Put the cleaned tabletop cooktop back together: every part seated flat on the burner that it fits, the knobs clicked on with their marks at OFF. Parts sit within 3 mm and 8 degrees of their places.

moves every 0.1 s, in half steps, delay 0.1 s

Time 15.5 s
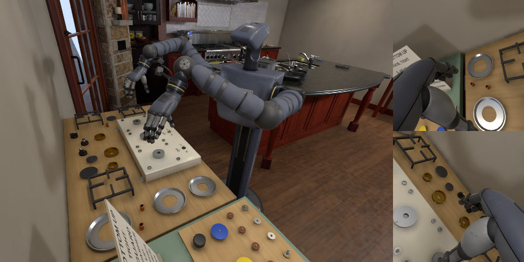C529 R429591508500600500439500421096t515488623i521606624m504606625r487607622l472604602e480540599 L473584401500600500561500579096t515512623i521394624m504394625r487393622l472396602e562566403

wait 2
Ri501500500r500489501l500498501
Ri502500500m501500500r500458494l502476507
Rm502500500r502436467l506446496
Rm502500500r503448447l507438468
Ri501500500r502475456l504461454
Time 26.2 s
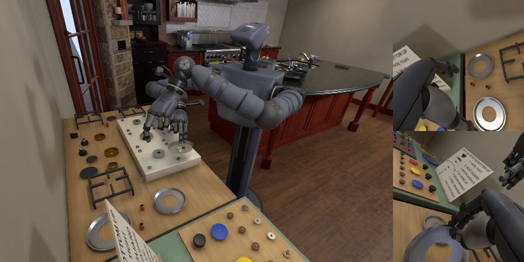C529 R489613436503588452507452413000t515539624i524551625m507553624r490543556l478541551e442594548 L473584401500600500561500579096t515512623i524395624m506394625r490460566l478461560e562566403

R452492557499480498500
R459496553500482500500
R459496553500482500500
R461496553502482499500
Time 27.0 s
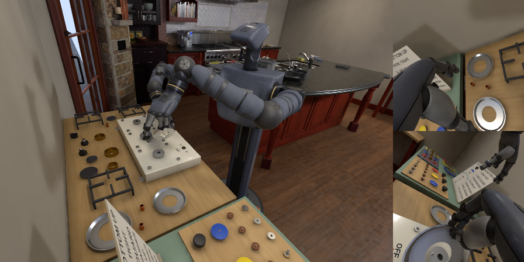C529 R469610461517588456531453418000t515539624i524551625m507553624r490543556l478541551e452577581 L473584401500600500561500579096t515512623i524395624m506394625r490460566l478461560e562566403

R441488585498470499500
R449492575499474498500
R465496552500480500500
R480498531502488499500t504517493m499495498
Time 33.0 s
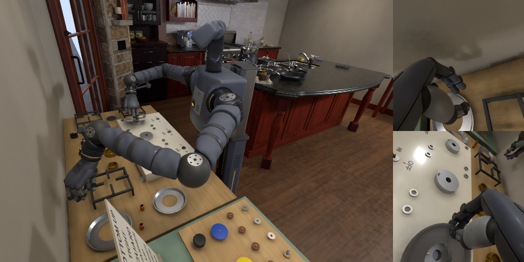C529 R420632516501600495526495404000t516540624i523552626m506553625r490543556l478541551e452584606 L417633369510599512563484576021t515471624i524435626m507435625r490460566l479461560e506590357

L534550409503482497500
L533550412503484497500
L531546418502486499500
L524536439502488499500
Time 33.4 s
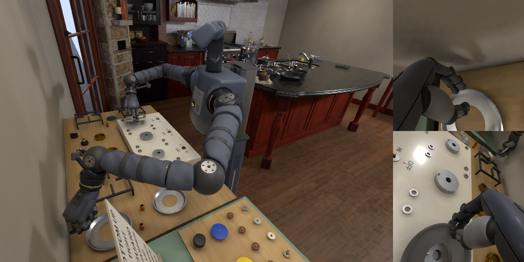C529 R420632516501600495526495404000t516540624i523552626m506553625r490543556l478541551e452584606 L423642352511598516554481582021t515471624i524435626m507435625r490460566l479461560e512592355

L516522460502492499500
L505510482500496500500
hold
hold
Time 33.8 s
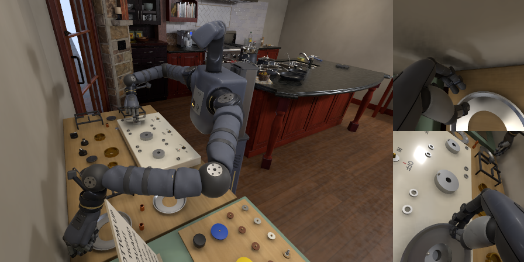C529 R420632516501600495526495404000t516540624i523552626m506553625r490543556l478541551e452584606 L427648342510598517549480585021t515471624i524435626m507435625r490460566l479461560e516593354

Rt502515494i498490496
R502500499 L501502502
R505504496502500501500 L501512502
R509508493507500502500 L502524501t500496500i500506499m500504500
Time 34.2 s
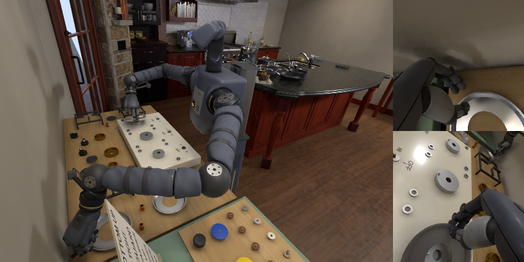C529 R420632515501600495526495404000t515540624i524551626m506553625r490543556l478541551e452584606 L427648343510598517549480585021t515471624i524435626m507435625r490460566l479461560e516593354

R509514489511500503500 L502530501t500495500
R507520488516500504500 L500528500t500495500i500506500m500504500
R503526489518500505500 L500518500t500496500i500504500m500505500
R502526491518500505500 Lt500496500i500504500
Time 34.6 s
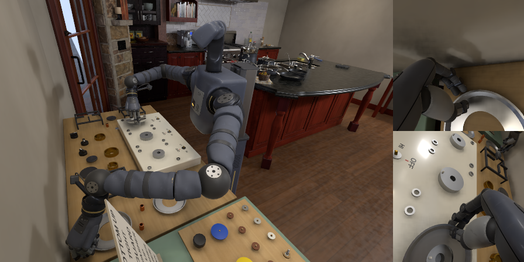C529 R421635514499600503526503403000t515540624i524551625m506554625r490543556l478541551e450585604 L427653343510598517549480585012t515467624i524441625m507439625r490460566l479461560e516595355

R502522493516500504500 Lt500496500i500505500m500505500
R501518496514500504500 Lt500496500m500505500
R501516496511500503500 L500502500t500496500i500504500m500505500
R501514498509500502500 Lt500499500i500499500m500505500
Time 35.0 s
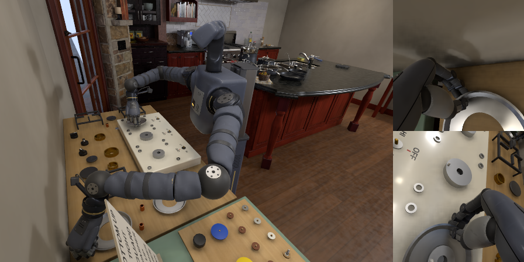C529 R422640513496599515525516405000t515540624i524551626m506554625r490543556l478541551e445587600 L427654343510598517549481585003t515463624i524446625m507444625r490460566l479461560e516595355

R499508498 Lt500496498i499502499m500501499
Lt501489496i499505498m499503498r500499498l500500498
Lt501483494i498508497m499505496r500500497
Li498508497m499506497r500500497l501500497
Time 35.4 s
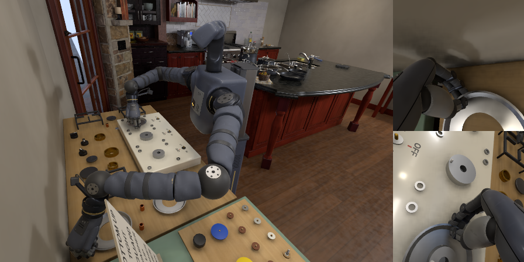C529 R422642513495598519525520405000t515540624i524551626m506554625r490543556l478541551e444588599 L427654343510598517549480585000t515461624i524447625m506447625r490460565l479461559e516595355

Rt502512496i498493497m500496498 L501500502i498509497r500500497
Rt501504499i499498499m500499500 L501492504496500501500m500507497r500500497l501499497
Rt500499500i500501500m500501500 L504482505489500505500r500500497
Rt500498500i500502500m500502500 L505462509480500512500r500500497l500500498
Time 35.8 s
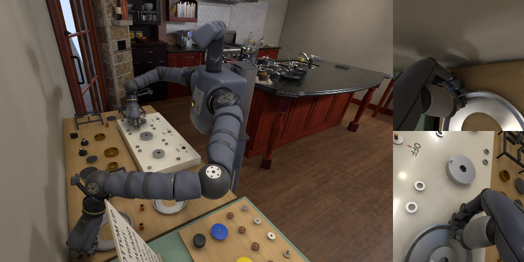C529 R422642513495598519525520405000t515539624i524552625m506554625r490543556l478541551e444588599 L427653343509598515549482585000t515460624i524447626m506447625r490460561l479460556e517595355

R501500502t500497500i500504500m500504500 L511446516473500516500r500500497l500500498
R500488500t500496500i500505500m500505500 L515438525468500519500
R500474500t500496500i500508500r500499502l500499501 L519438532466500520500t502485494r500499498l500499498
R490462503t500489500i500514500m500510500r500498506l501497503 L521442538466500520500
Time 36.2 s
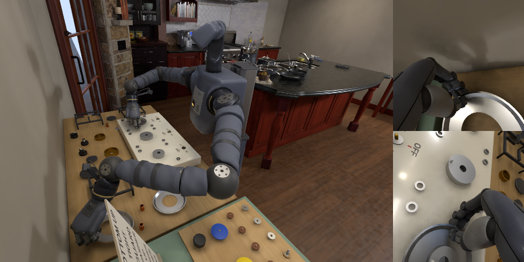C529 R422641513495598519525520405005t515536624i524555625m506558625r490543556l478541551e444587599 L429644346499600498550503587000t515460624i524448625m507447625r490460559l479460553e522592353

R478462510498502499500t500491500m500509500r500499504l501498505 L525446543466500520500e517488495
R448478521494508500500i500507500r500497504 L528452548466500518500r499499499l500499499
R421498531491512498500r500499505 L529456552468500518500
R408510536491512496500l500501503e498498499 L525462545473500516500
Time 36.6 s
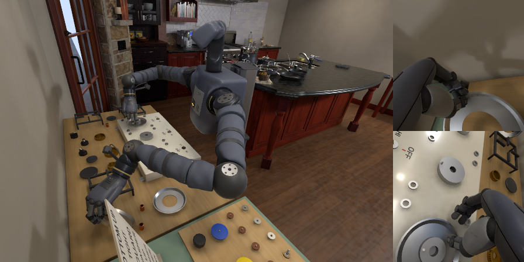C529 R416634515495598517523518404026t515526624i524568625m506567625r490541560l479539555e444585600 L433632354484595472547532582000t515460624i524448625m507448625r490459557l479459552e526590352

R404512536491512498500l500500504 L518460532480500512500i498507497r500499499l500499499
R404512536492514500500r500500502l500500502 L509454518489500505500
R406512535490514501500l500500501 L501444512496504501500
R407514537489514499500r500500501l500500501 L493442533499516498500
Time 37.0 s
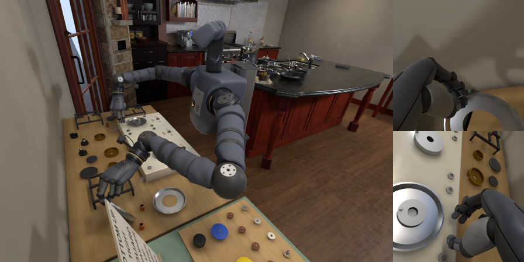C529 R396637522499599511514511402028t515525624i524568625m506568625r490540565l478539559e443586598 L437622361476588458543548576000t515461624i523449625m507448624r490458556l478458551e525591352

R408520536489514499500 L485444563500530500500e487480499
R414526535492512500500 L475460588500542500500
R424530532492510502500 L472476599502548499500
R444526522494508502500 L472488606502550499500
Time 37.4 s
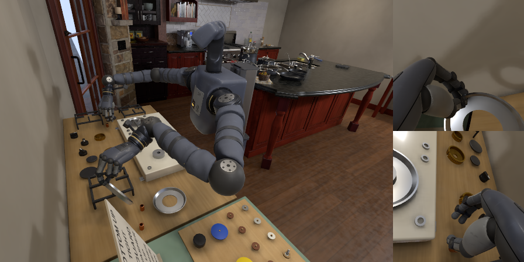C529 R377641529501600503504503400028t515525624i524568625m506568625r490540566l478539560e438589593 L434611372468587463557549566000t515461624i523449625m507448624r490458556l478458551e523588352

R466520512 L472490606500552500500
R485510504501502502500 L474490605500552500500e474500505
L474488605502552499500e471496506
L476490607502552499500e467498509
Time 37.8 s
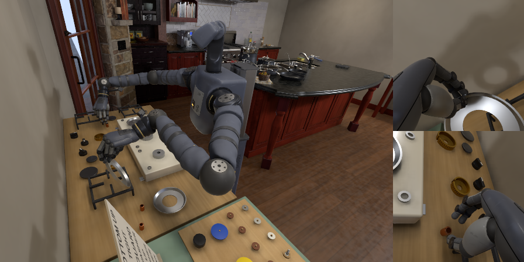C529 R368645532500600500501500400028t515525624i524568625m506568625r490540566l478539560e435592589 L427609395458588477578548540000t515461624i523449625m507448624r490458556l478458551e517589353

L481492607502552499500e466502512
L489492607501550502500e466502512
L496494609501550502500e463502515
L507496610502548499500e464502512
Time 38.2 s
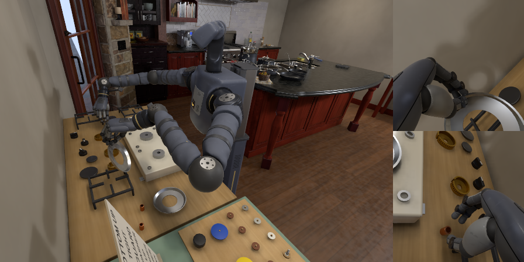C529 R368645532500600500500500400028t515525624i524568625m506568625r490540566l478539560e436592589 L422607419452588494587548509000t515461624i523449625m507448624r490458556l478458551e510589355

L512494609502548499500
L520494607502546499500
L526496605500544500500
L532498605500542500500
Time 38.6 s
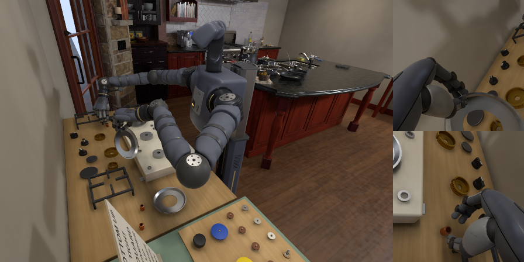C529 R368645532500600500500500400028t515525624i524568625m506568625r490540566l478539560e436592589 L424606443454588512585548478000t515461624i523449625m507448624r490458556l478458551e501589359

L538498604502540499500e451500531
L544498602502540499500e451496531
L547500599500538500500e448500536
L550504594500534500500e449506540
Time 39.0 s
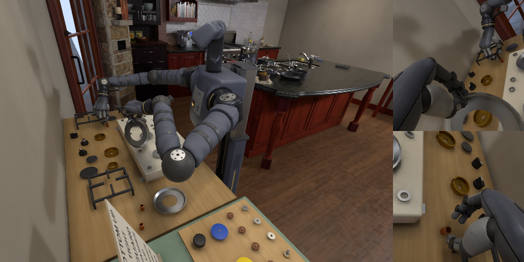C529 R368645532500600500500500400028t515525624i524568625m506568625r490540566l478539560e436592589 L433606469460588526573548451000t515461624i523449625m507448624r490458556l478458551e487590367

L547510586500530500500
L533532559499522498500
L512552534499512496500
L487554527490504488500
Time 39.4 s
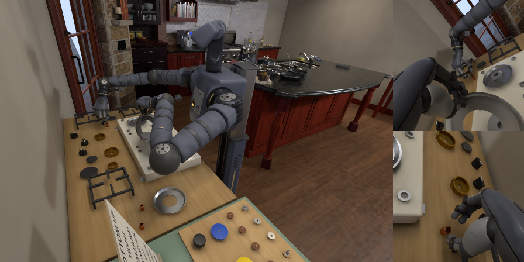C529 R368645532500600500500500400028t515525624i524568625m506568625r490540566l478539560e436592589 L442611485467588533563547438000t515461624i523449625m507448624r490458556l478458551e480595374

L470544533480500481500
L460540541474500476500
L460544543473500472500
L463544538474500474500
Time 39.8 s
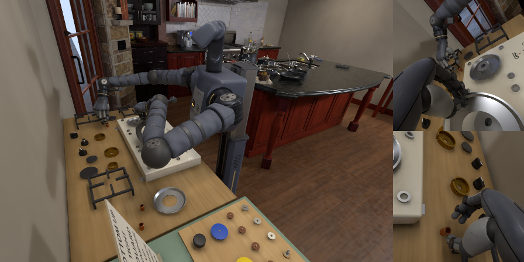C529 R368645532500600500500500400028t515525624i524568625m506568625r490540566l478539560e436592589 L437620490478595522567531433000t515461624i523448625m507448624r490458556l478458551e472592383

L469542530477500477500e457470562
L479532521483500484500e471480550
L487520514488500489500
L495510505
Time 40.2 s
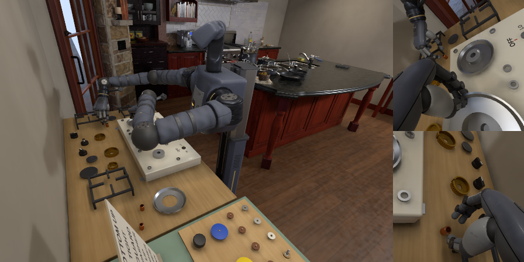C529 R368645532500600500500500400028t515525624i524568625m506568625r490540566l478539560e436592589 L431629496495600506570508429000t515461624i523448625m507448625r490458556l478458551e462586396

hold
hold
L500500500
R500502500
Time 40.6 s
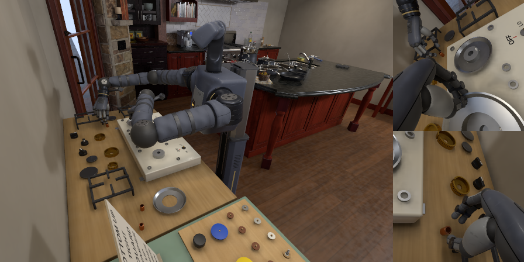C529 R368645532500600500500500400028t515525624i524568625m506568625r490540566l478539560e436592589 L430630497497600504571505429000t515460624i523448625m507448625r490458556l478458551e461586398

R502512501 L500506508496498499500
R502524501498500501500t500503500i500496500m500496500 L499512513493498498500
R502530501t500504500i500495500m500495500 L496518514491500492500
R502528499i500495500 L493526510488500489500
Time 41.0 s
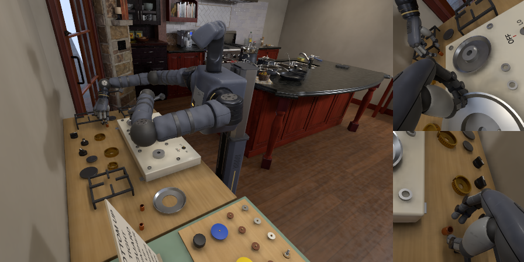C529 R368648532500600500500500400026t515526624i524567625m506567625r490540566l478539560e436593589 L430632498498600501571502430000t515460624i523448625m507448625r490458556l478458551e460586401

R499516498t500503500i500495500m500495500 L492530509488500487500
R500506500t500503500i500495500m500495500 L492530509488500489500
Ri500495500m500495500 L495526505489500491500
Rt500503500i500495500m500495500 L497522503489500491500
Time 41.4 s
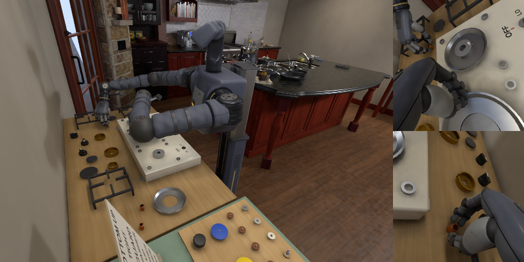C529 R368652532500600499500499400014t515531624i524560625m506560625r490540566l478539560e436594588 L428638500508599491571488430000t515460624i523448625m507447625r490458556l478458551e457586408

Rt500503500i500495500m500495500 L499520502491500492500
Rt500504500i500494500m500495500 L499516502494500493500
Rt500501500i499498500m500499500 L500510500
Rt501507498i499497498m500498498r500500499l501500499
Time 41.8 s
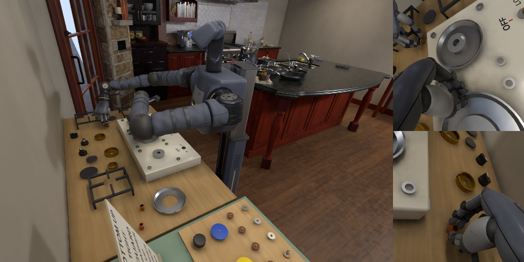C529 R368652532500600499500499400009t515532624i524556626m506556626r490540566l478539560e436594588 L428642501513598486570481431000t515460624i523448625m507447625r490458556l478458551e456587411

Rt501514495i498495497m500495496r500500497l501500497
Rt502518494i498492497m499493496
R502498499i498492497r500500497 Lt502489496i499506498m499505497r500499500
R502486499i498490497m499492497r500500497l501500498 L500502500500498500500t501496499i500502499m500502499r500499500
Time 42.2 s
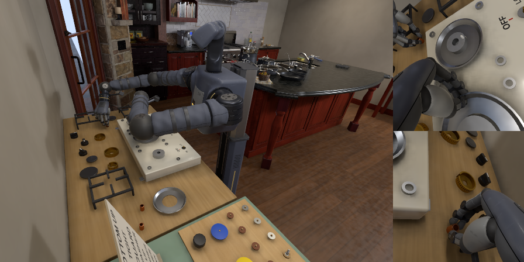C529 R368652532500600500500500400007t515534624i524556626m506556625r490540563l479539557e436594588 L428642501514598486570480431000t515460624i523448625m507447625r490458556l478458551e456587412

R506470498t501515495i498490496l501500498e503482510 Lt500501500i500499500m500499500r500501500
R522448496r500500497l500500498 Lt500502500i500497500m500498500r500501500
R544434494r500500497l500500498 L502498499t500503500i500496500m500496500
R568440491 L502486499t500504500i500495501m500495500
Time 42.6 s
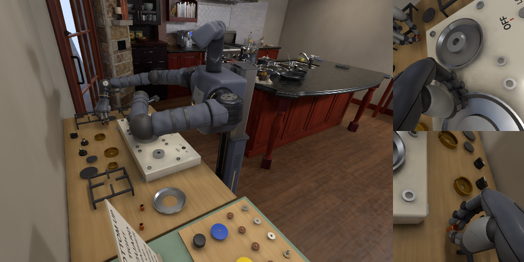C529 R370646532499600500500500400006t515534624i524555625m505555625r490540561l479539555e437591591 L428642501514598486570480432001t515462624i523447625m507446625r490458556l478458551e456587412

R584452489i498492497r500501497l500501498 L501472498t500504500i500493500m500495500r500501502l500501501
R594466488499500498500 L502462485500496500500t500511500i500487500m500489500r500501506l501503503
R598476487 L505460467501490502500t500509500i500489500l501502506e507472465
R602484486i498491497r499501499l500501498 L513474436502480501500l501502505e518482439
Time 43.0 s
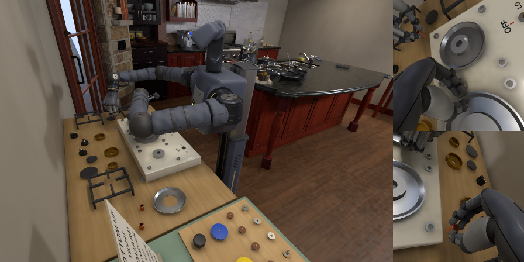C529 R387635530499600500500500400006t515534624i524555625m505555625r491540558l479540553e447586602 L428637499514598486571480432014t515468624i523439625m507439625r490459558l478459552e456585410

R601486484 L519494407502472501500m499497500r500500502l500500502e532496414
R598488485 L524506393503468503500r500500502l500500502e543502403
R587492485r500502499 L523508391501466504500r500500502l500500502
R560506491 L522506394501466504500r500500502
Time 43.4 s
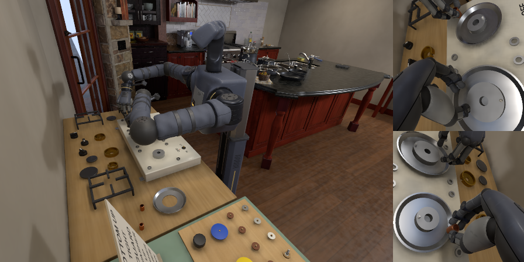C529 R408632527499600500500500400006t515534624i524555626m505555625r490541557l478541551e458581610 L432635482514599491583483446028t515474624i523432625m506432625r490459563l478461556e463583394

R530516498 L522506396501466502500r500500502l500500502
R512514499 L520506395501468502500
L519506393501468504500e574496423
L524506393501466504500
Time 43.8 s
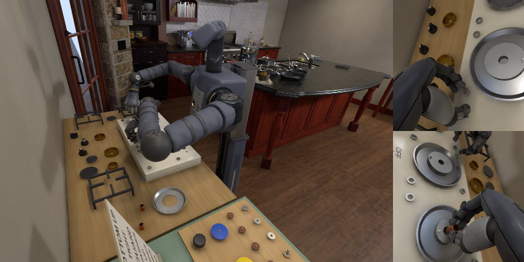C529 R417634526500600499500499400006t515534624i524555626m505555625r490543556l478541551e462579613 L437636460513599495594486468028t515475624i523432625m506432625r490459565l478461559e476584376

L524506395501466504500
L524508395499466502500
L522506394499466502500
L522506394499468504500
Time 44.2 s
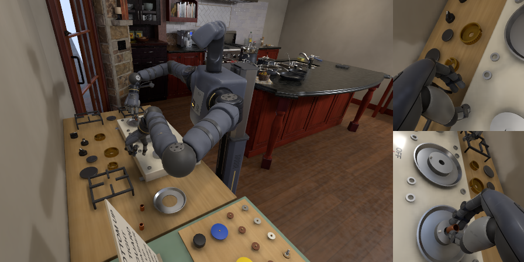C529 R417634526500600499500499400006t515534624i524555626m505555625r490543556l478541551e462580613 L443638435510599499599490496028t515475624i523432625m506432625r490459565l478461559e499584359

R500500500 L522506396499468504500e597490460
L524506395499466502500e595484467
L522506396499466504500
L522508396499466504500
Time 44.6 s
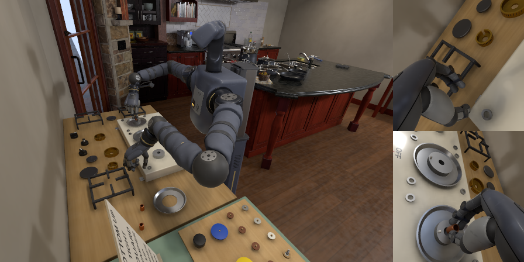C529 R417634526500600499500499400006t515534624i524555626m505555625r490543556l478541551e462579613 L447639415508600501598492517028t515475624i523432625m506432625r490459565l478461559e515582353

L524508395497466503500
L526510395497466503500
L527512397497468503500
L527514397499468504500
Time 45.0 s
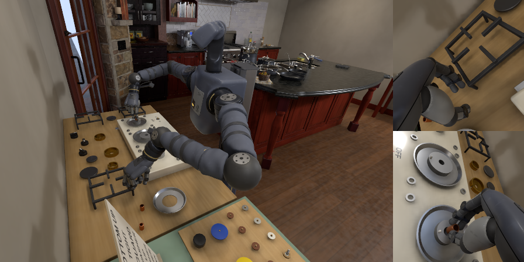C529 R417634526500600499500499400006t515534624i524555626m505555625r490543556l478541551e462580613 L452640393504600502591495541028t515475624i523432625m506432625r490459565l478461559e535581350

L527514397497466505500
L526514401497468503500
L524514410497470503500
L518510432499478502500
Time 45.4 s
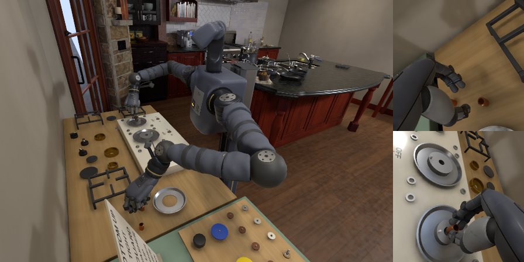C529 R417634526500600499500499400006t515534624i524555626m505555625r490543556l478541551e462580613 L458643371501600501579498562028t515475624i523432625m506432625r490459565l478461559e549579351

L513506457498486501500
L505502482
hold
L500500500500498500500
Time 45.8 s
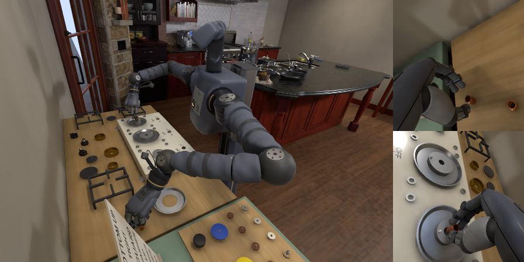C529 R417634526500600499500499400006t515534624i524555626m505555625r490543556l478541551e462580613 L461645361500600500571500571028t515475624i523432625m506432625r490459565l478461559e554578352

hold
L500500500500500500500
R500500500 L500502500
R500506500 L500514500
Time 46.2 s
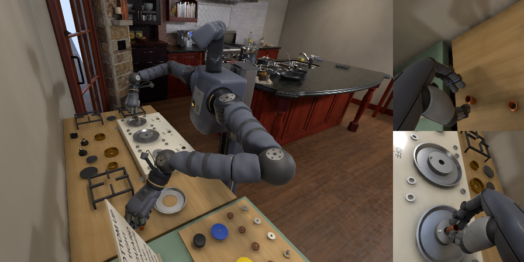C529 R417634526500600499500499400006t515534624i524555626m505555625r490543556l478541551e462580613 L461645360500600500570500571028t515475624i523432625m506432625r490459565l478461559e553578352

R502512499 L500526500t500496500i500504500m500503500
R502514499 L500530500i500505500m500504500
R500514500 L501528502t500496500i500505500m500504500
R501514502 L500516500t500496500i500505500m500504500
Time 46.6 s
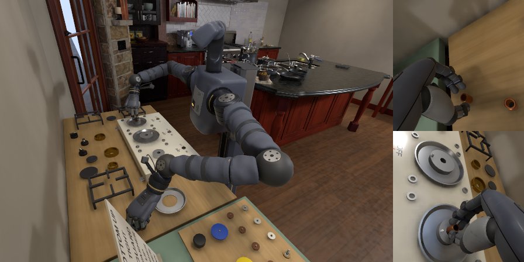C529 R417637526500600499500499400006t515534624i524555626m505555625r490543556l478541551e462580613 L461651361500600500571500571021t515471624i523436625m506435625r490459565l478461559e552579352

R501514502 L500506500i500505500m500504500
Lt500497500i500505500m500504500
Lt500496500i500506500m500504500
Lt500496500i500506500m500504500
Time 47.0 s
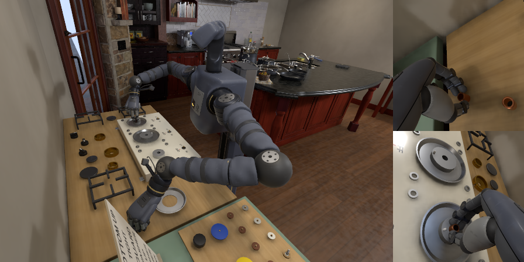C529 R417638526500600499500499400006t515534624i524555626m505555625r490543556l478541551e462580613 L461652361500600500571500571012t515468624i523442626m506440625r490459565l478461559e552579352

Lt500501500i500504500m500504500
Li500500499m500505500
Lt500497499i500503499m501500500
Rt501512497i498493497m500495498 L500496500t501489498i499505499m500501499l501500499
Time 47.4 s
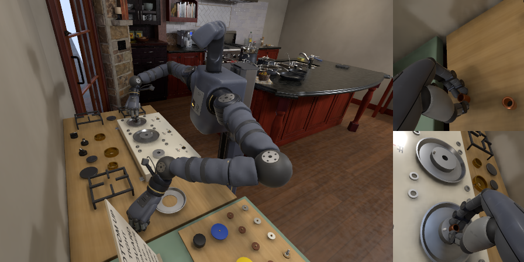C529 R417638526500600499500499400006t515534624i524555626m505555625r490543556l478541551e462580613 L461652361500600500571500571011t515469625i524444626m506444625r490459565l478461559e552579352

Rt500504499i499498499m500498499 L499484502498502501500t501484496i499508498m500503498r500500497l501500497
R500500500500502500500t500499500i500501500m500501500 L495470512498504501500i498508497m499505497
Rt500498500i500502500m500502500 L485460542500512500500i498509496m499506497r500500497
R500498500t500497500i500503500m500503500 L475458572502522499500t502488496i498509497r500500497l501500498
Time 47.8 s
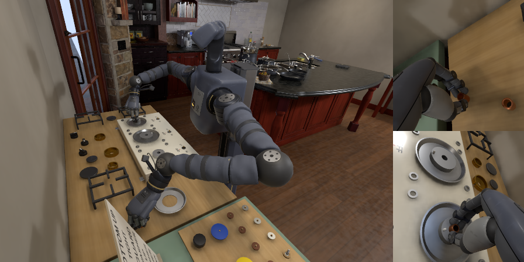C529 R417638526500600499499499400009t515532624i524557626m505556625r490543556l478541551e462580613 L460647362500600499572501569007t514466624i524445626m506442625r490459563l479461557e552579352

R500486500t500496500i500504500m500504500 L468464590500530500500l501499498e454500492
R493474498500502500500i500507500m500506500r500499502l500499501 L464470600500532500500r500500497l500500498
R470474490500518500500t501490500i500513500m500513500r500497503l500498505 L463474602500532500500r500500497l500500498
R443484483500536500500t501485500i500518500m500518500r500498506 L465480604502532499500
